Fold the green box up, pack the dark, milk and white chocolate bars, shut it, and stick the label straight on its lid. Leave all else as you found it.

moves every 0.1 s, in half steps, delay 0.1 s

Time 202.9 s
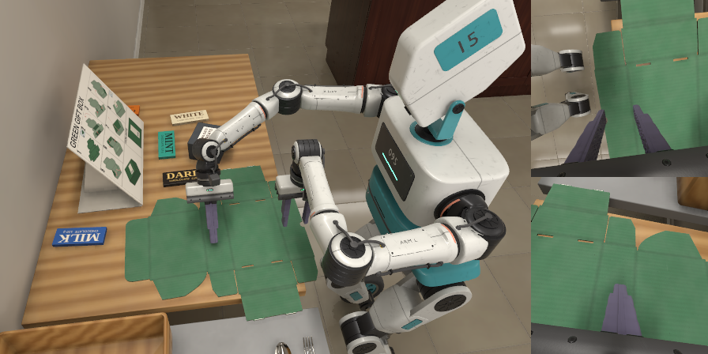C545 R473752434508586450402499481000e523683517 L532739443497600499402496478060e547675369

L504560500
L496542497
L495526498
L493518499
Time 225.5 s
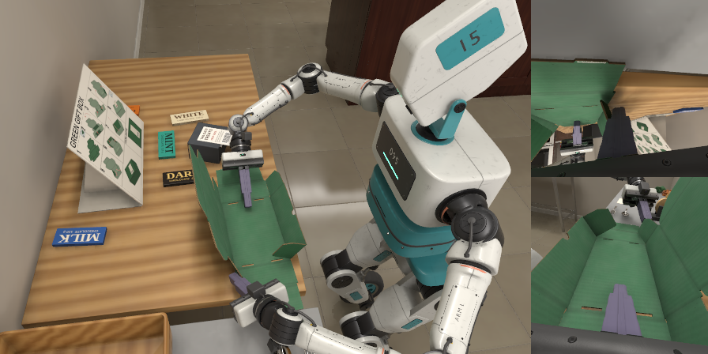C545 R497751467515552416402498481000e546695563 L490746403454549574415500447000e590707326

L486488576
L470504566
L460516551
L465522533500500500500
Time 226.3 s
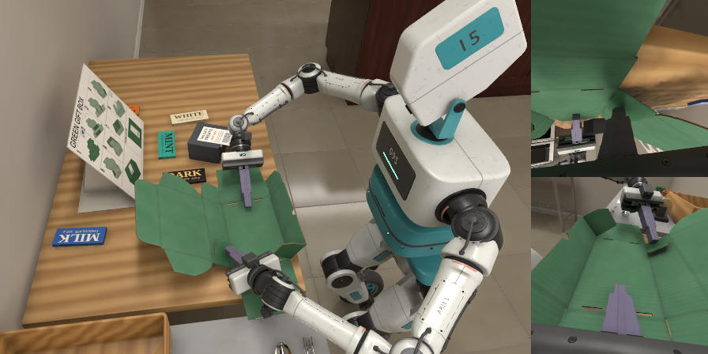C545 R497751467515552416402498481000e546695563 L485745422454547575415500447000e580709333

L529486463
L525492456
L517498454
L508504458
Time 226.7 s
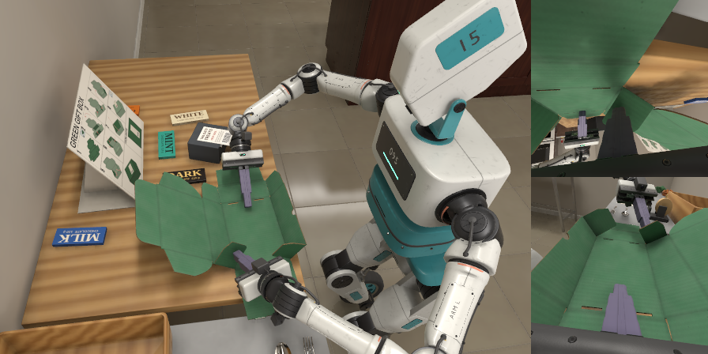C545 R497751467515552416402498481000e546695563 L491742415453547575415500447000e588707327

L505504464497502499500
L521500465488510493500
L545492460474516484540
L571486449462512472540
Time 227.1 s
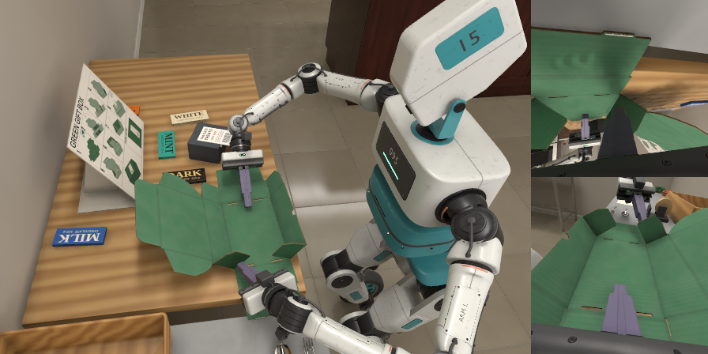C545 R497751467515552416402498481000e546695563 L495742406456551574414499450000e592704324

L584488440454500460540
L565500450461472452540
L537512471472442452540
L520518481478426455540
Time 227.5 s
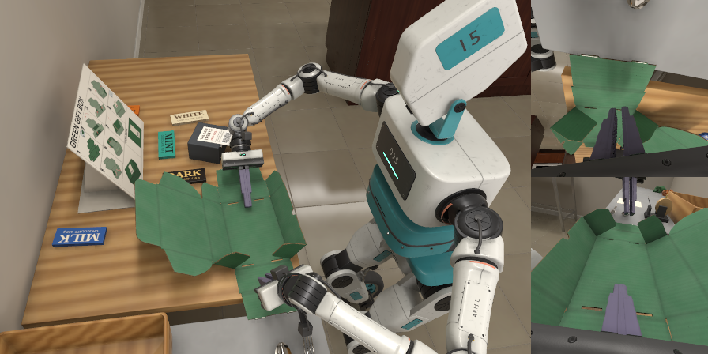C545 R497751467515552416402498481000e546695563 L511739395472579554416508446021e593692320

L513520482479420457526e453478519
L510522479480420456500e442478527
L508524476480420456500
L509528473480420456500
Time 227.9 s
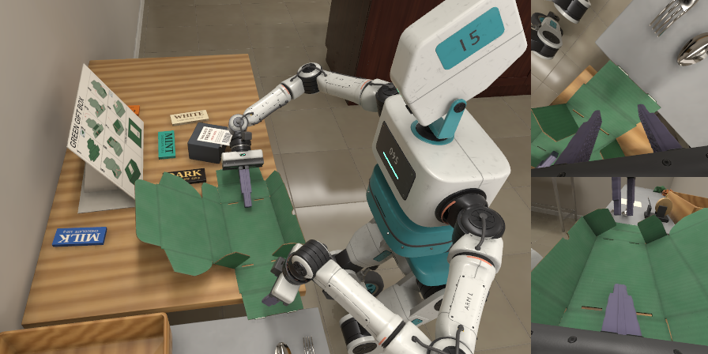C545 R497751467515552416402498481000e546695563 L515743390478594525465516408066e585686324

L509532473480426459500
L504534485487452473500
L499534498495480489500
L496524502
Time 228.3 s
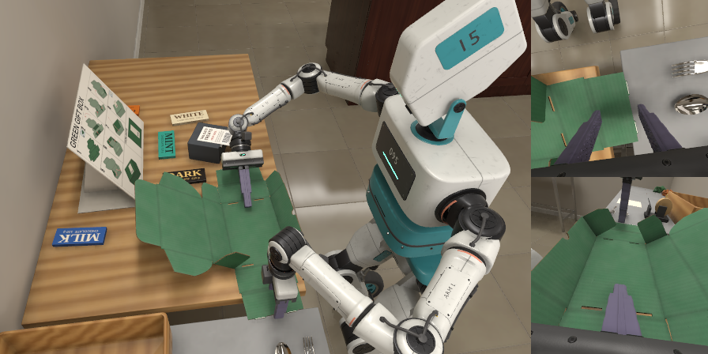C545 R497751467515552416402498481000e546695563 L517748385497600506516506401066e573686331

L496510502
L498504501500500500500
hold
hold
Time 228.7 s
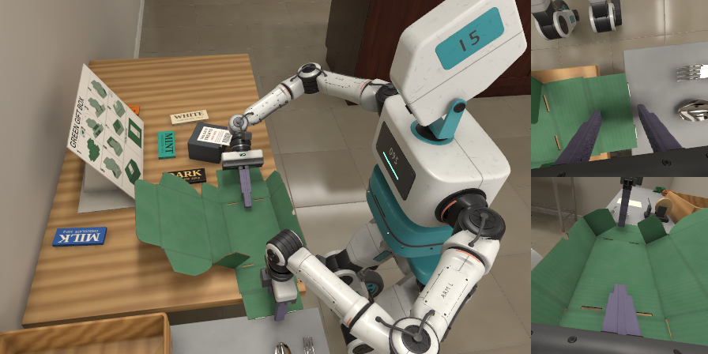C545 R497751467515552416402498481000e546695563 L517752386499600505521505402066e573687332

L499508503
L503512505500498500500
L504516507500496500500
L504516509500496500500
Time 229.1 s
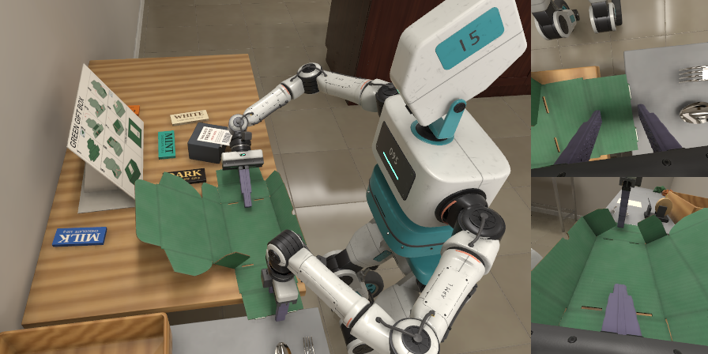C545 R497751467515552416402498481000e546695563 L518753386499600505521505402066e573688331

L501510511
L501510515
L498510523
L495510527
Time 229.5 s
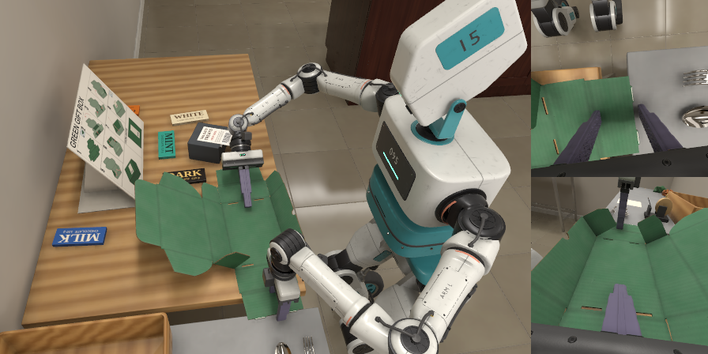C545 R497751467515552416402498481000e546695563 L518754387498600503523504403067e572688332

L495510522
L495508521
L495504521504500498500
L495498521
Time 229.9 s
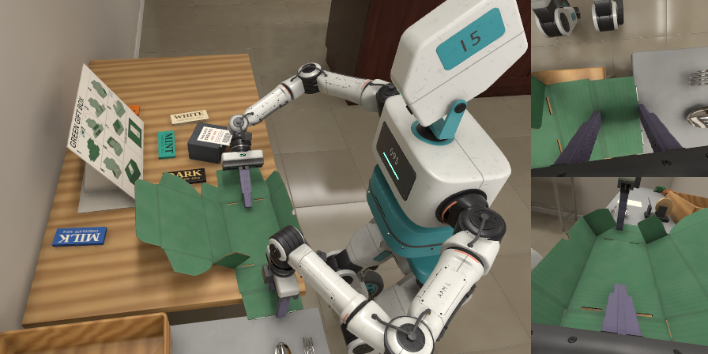C545 R497751466515552416402498481000e546695563 L518754389498600503523504403067e571688333

L495486521
L495472521
L493464526
L490462529505500502507
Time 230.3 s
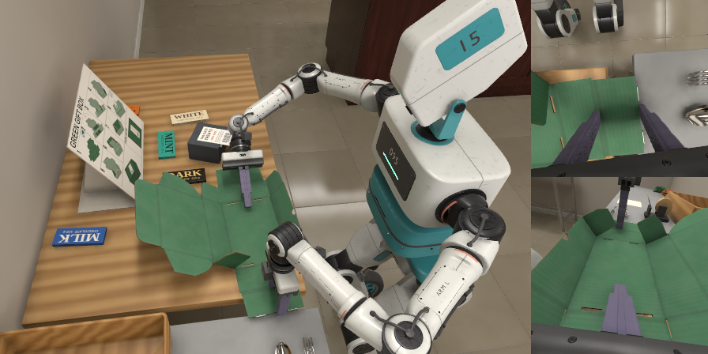C545 R497751467515552416402498481000e546695563 L518751390499600503524503403070e570687334

L489462537
L488466544
L487476546
L488488544507502501500
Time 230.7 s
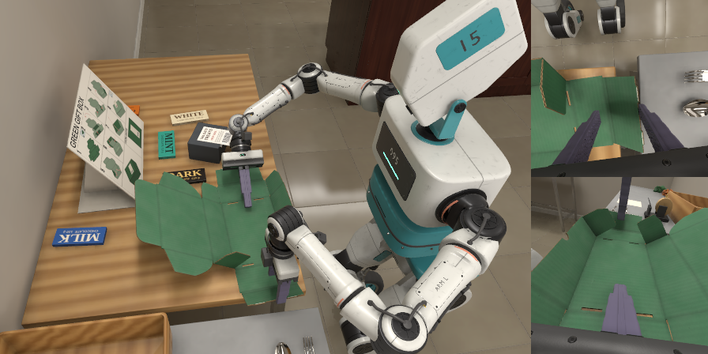C545 R497751467515552416402498481000e546695563 L517742394499600502524502403070e567683337

L489500532
hold
L495514513
L495514513
